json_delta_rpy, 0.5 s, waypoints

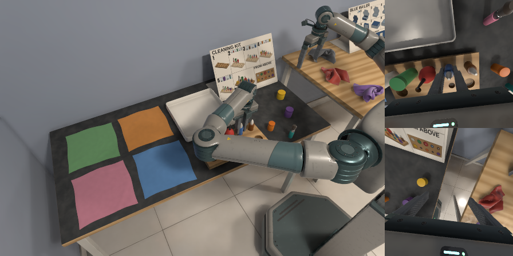R 612 -340 999, 0 0 -100, 0 -100 0, 128. L 534 207 855, 0 0 -100, -16 -99 0, 27. Base. Camera -34 849 1810, 56 -35 -75, -56 -83 -4

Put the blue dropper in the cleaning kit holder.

{"right": {"position": {"x": -0.1, "y": 0.1, "z": 0.1}, "rotation": {"roll": 0.0, "pitch": -0.1, "yaw": 0.0}}, "left": {"position": {"x": -0.2, "y": 0.1, "z": -6.7}, "rotation": {"roll": 0.0, "pitch": -0.1, "yaw": 0.0}, "grip": 0.18}}
